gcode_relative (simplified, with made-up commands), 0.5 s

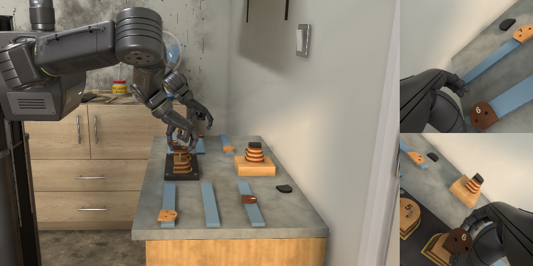R 436 -51 85, 0 0 -100, 100 0 0, 37, tips 13 13 104, 20 62 105, 5 62 105, -8 36 47, -18 35 42. L 505 324 47, 0 0 -100, -99 -13 0, 60, tips 12 -3 105, 20 -76 105, 5 -76 105, -8 -33 55, -18 -33 50. Base. Camera 439 -1103 423, 5 96 -27, 100 -4 2

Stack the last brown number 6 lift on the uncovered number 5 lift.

T1 G91 G1 X1.7 Y0.2 Z-8.7 A-0.2 B-0.4 C-0.1 S21.7
T2 G91 G1 X-1.2 Y0.3 Z-29.9 A0.0 B0.0 C-2.5 S44.0
T2 M100 (thumb) 0.0 -7.8 0.0
T2 M100 (index) 0.0 10.9 0.0
T2 M100 (middle) 0.0 9.0 0.0
